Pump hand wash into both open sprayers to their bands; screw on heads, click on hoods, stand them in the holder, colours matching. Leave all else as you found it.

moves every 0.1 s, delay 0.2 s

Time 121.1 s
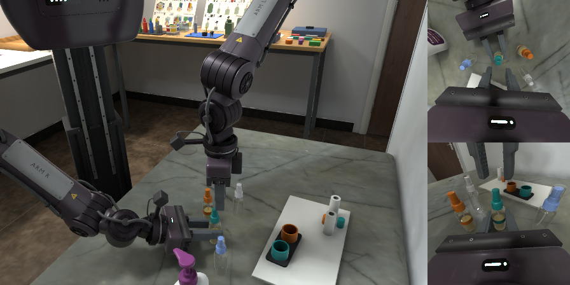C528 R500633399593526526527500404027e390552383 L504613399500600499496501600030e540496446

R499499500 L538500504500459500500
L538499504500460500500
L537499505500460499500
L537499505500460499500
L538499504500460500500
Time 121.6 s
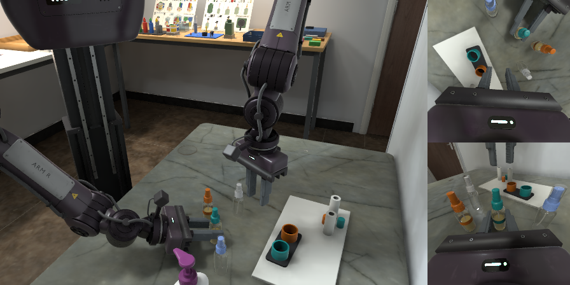C528 R500633399593526526527500404027e390551383 L526613401500600500428500569030e544497458

L538499504500460500500
L537500505500460500500
L537500504500460499500
L537502504500460499500
L535506504500460500500e498507496
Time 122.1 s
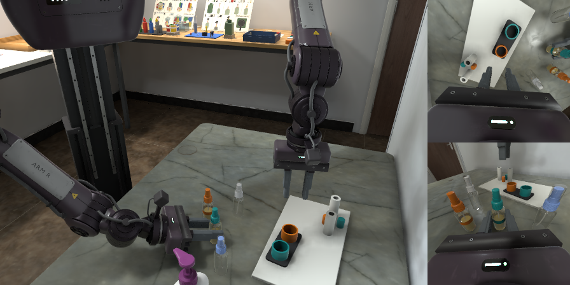C528 R500633399593526526527500404027e390551383 L547613403499600500400499498030e546500464

L535511504500460500500e496510493
L533514503500461499500e495515489
L532516504500461499500e493517488
L526513504500468499500e493516487
L518509503500478500500e493512488
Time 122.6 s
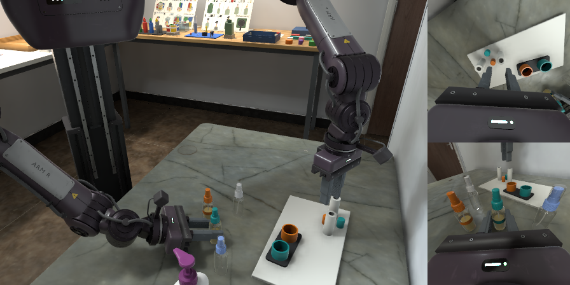C528 R500633399593526526527500404027e390551383 L567619405500600500430500429030e544507461

L509504501499487500500
hold
L499499501500499499500
hold
hold
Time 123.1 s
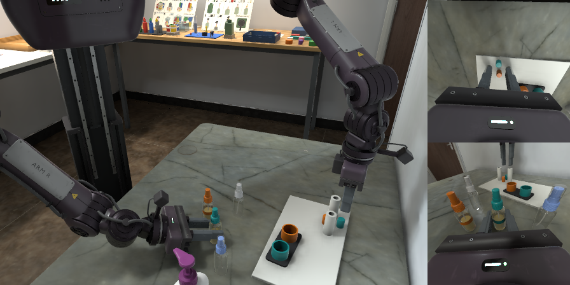C528 R500633399593526526527500404027e390551383 L575623406500600499454499411030e542510459

L499498500
hold
hold
hold
hold
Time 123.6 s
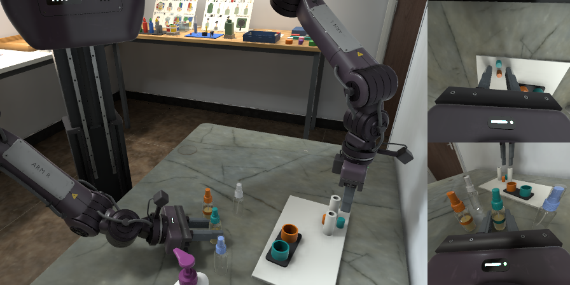C528 R500633399593526526527500404027e390551383 L575623406500600500454500411030e542510459

hold
hold
hold
L498502500
L498507500
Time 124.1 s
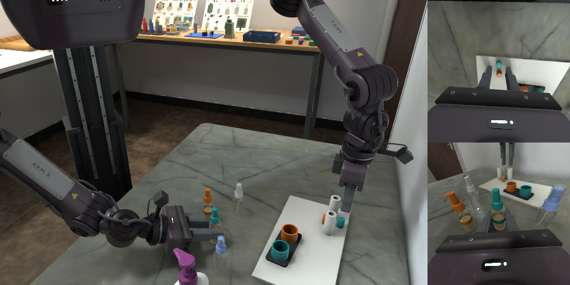C528 R500633399593526526527500404027e390551383 L575623406500600500454500411030e542510459

L498514500
L498519501
L498521501
L498520501
L498515501
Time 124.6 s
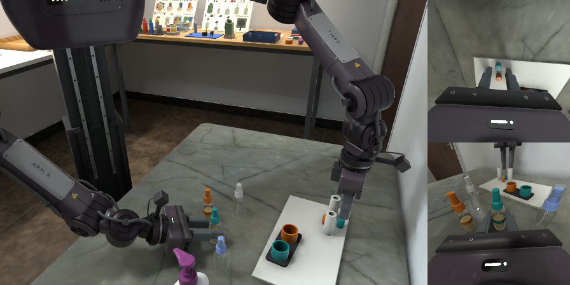C528 R500633399593526526527500404027e390551383 L575630406500600500454500411030e539515454

L498509500
L499503501
hold
hold
L498498501500500500480
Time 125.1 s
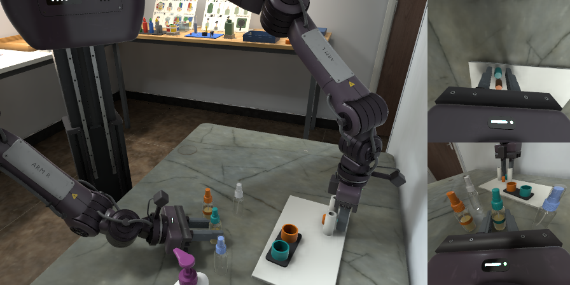C528 R500633399593526526527500404027e390551383 L575637406500600500454500411030e536519451

hold
hold
hold
hold
hold
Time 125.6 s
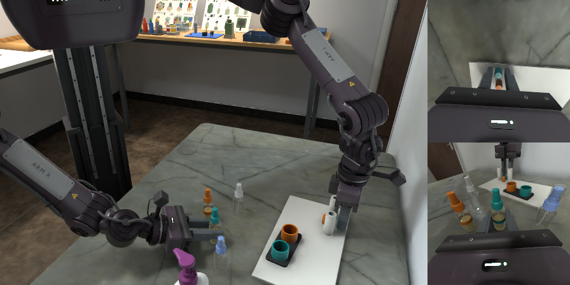C528 R500633399593526526527500404027e390551383 L575637406500600500454500411019e536519451

hold
hold
L498493501500500500490
L498486501
L499476501
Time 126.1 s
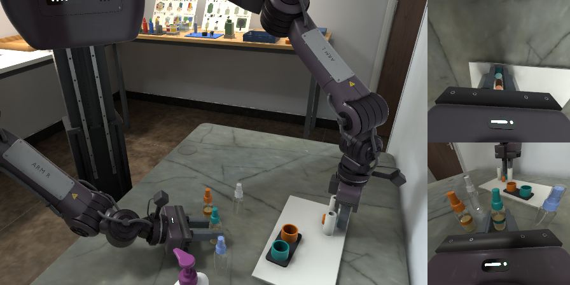C528 R500633399593526526527500404027e390551383 L574636406500600500454500411017e537519452

L498468502501501500500
L494466501501504500500
L486470500500508500500
L473480498500517500500
L462489496500527500500
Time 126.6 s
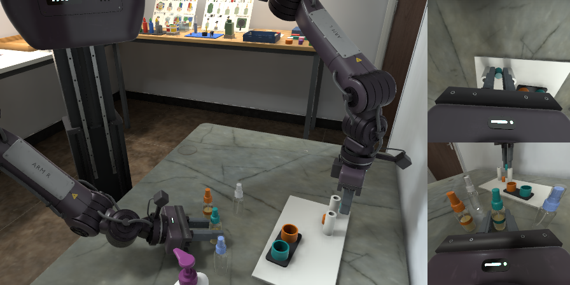C528 R500633399593526526527500404027e390551383 L573622406500600500450500413016e543508460

L457494496500531500500
L455494496500531501500
L456494496500531501500e501492495
L456494496500531500500
L456494495500531500500
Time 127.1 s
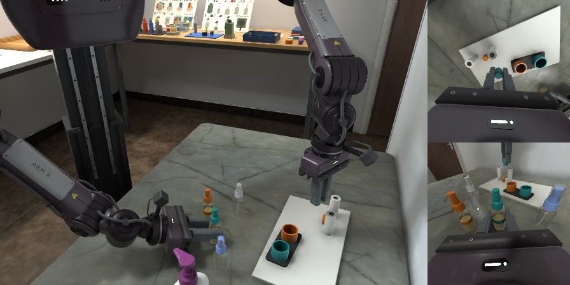C528 R500633399593526526527500404027e390552383 L552617403500600500413500450016e545503463

L456494496500530500500
L456494496500531500500
L456494496500531500500
L456494496501531500500
L456494496501531501500
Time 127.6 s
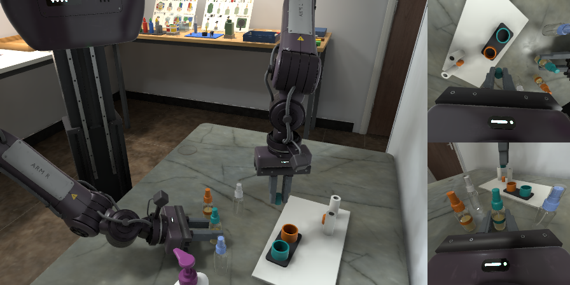C528 R500633399593526526527500404027e390552382 L528614401500600500400500508016e544501458

L456494495500530501500
L456494496500530500500
L460495497500529500500e489498474
L466498497500525500500e489498476
L478503498500515500500e493501485
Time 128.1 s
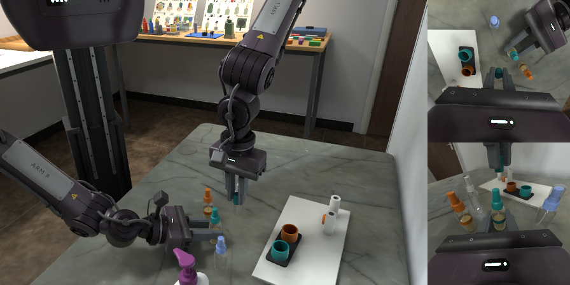C528 R500633399593526526527500404027e390552383 L505611398500600500422500562016e540500446

L489507500500505500500e495506492
L496506500e497505496
Le499501498
hold
hold
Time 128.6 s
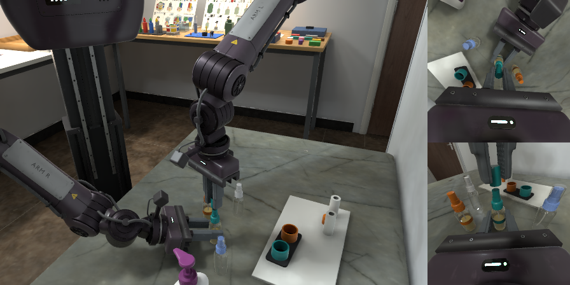C528 R500633399593526526527500404027e390551383 L497613397500600501435500576016e538501442

hold
L499499501500501500500
hold
hold
L499499500
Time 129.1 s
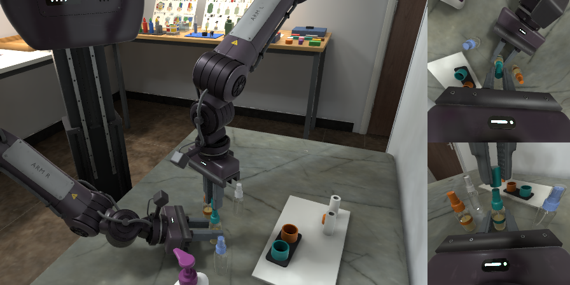C528 R500633399593526526527500404027e390552383 L497613397500600501435500576016e538501442

hold
hold
hold
hold
L499500501
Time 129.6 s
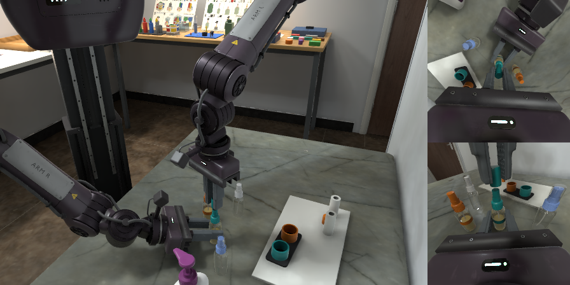C528 R500633399593526526527500404027e390552383 L497613397500600500435500576016e538501442

hold
hold
hold
L499501501499499500500
L499503501
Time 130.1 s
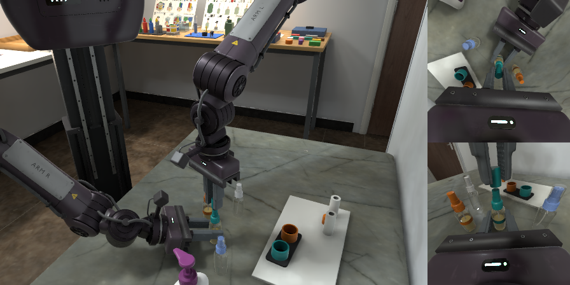C528 R500633399593526526527500404027e390552383 L497613397500600500435500576016e538501442

L499506501
L499508501
L499508501
L499507500
L499505500
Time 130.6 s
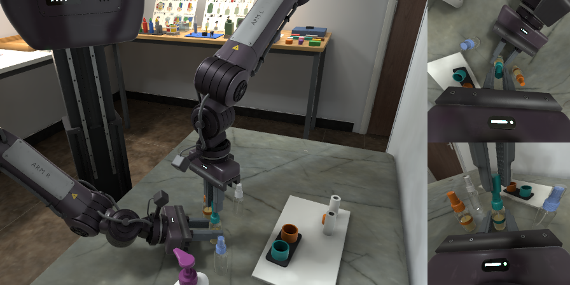C528 R500633399593526526527500404027e390552383 L497617397500600500435500576016e537503442

L499504501
L499504501
L499505501
hold
hold
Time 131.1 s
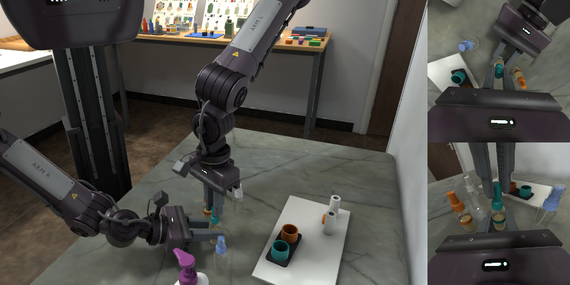C528 R500633399593526526527500404027e390552383 L497619397500600500435500576016e537505441

hold
hold
L499502501
L499504501
L499505501
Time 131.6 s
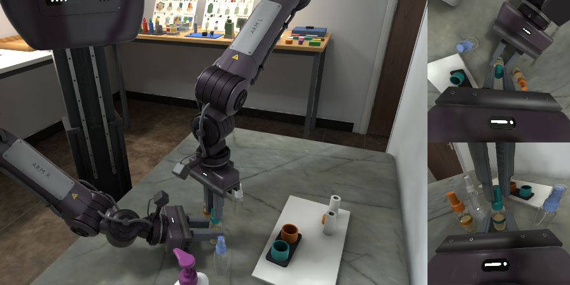C528 R500633399593526526527500404027e390552383 L497620397500600500435500576016e537505441

L500505501
hold
hold
L500502501
L500499501
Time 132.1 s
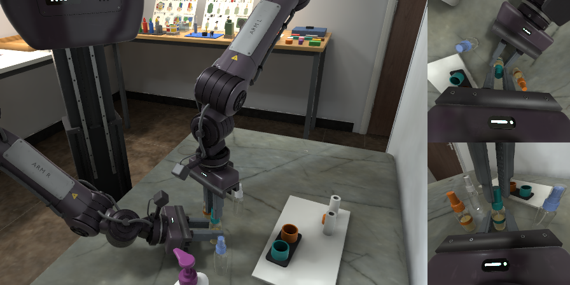C528 R500633399593526526527500404027e391552383 L497620397500600500435500576016e536505441

L500498501
L500496501
hold
hold
hold
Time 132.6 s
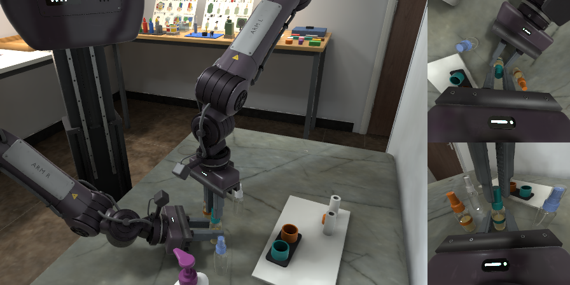C528 R501632399593526526527500404027e390551383 L497620397500600500435500576016e537505442

R498501500500500500521 L499498500500500499514
hold
L499498500500500500500
hold
hold
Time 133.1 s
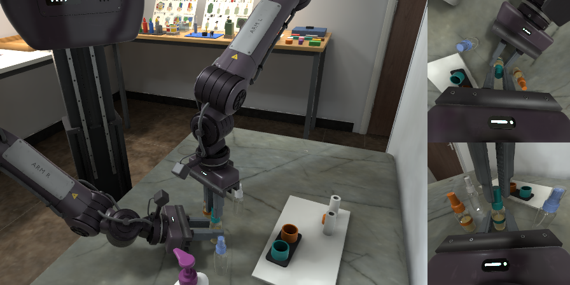C528 R500633399593526526527499404027e390551383 L497620397500600500435501576021e537505441

hold
R496498500 L499496501
R492497498 L499491501
R484495496 L503485501500499500500
R475493495 L510480502500498500500
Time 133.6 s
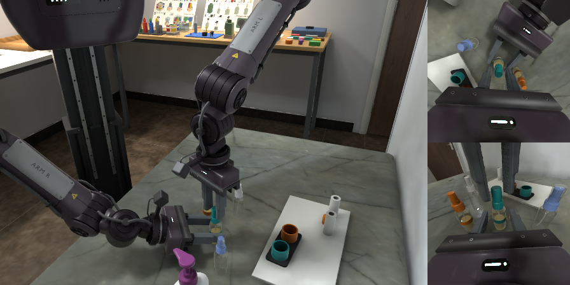C528 R499633398593526526527500404048e389551382 L497618397500600500435500576030e537504442

R472492502 L522482505500496500500
R475494519e484495491 L537491507500493500500
R480496531 L547498509500492500500
R485497534 L550500510500492500500
R490499529 L550500510500491500500
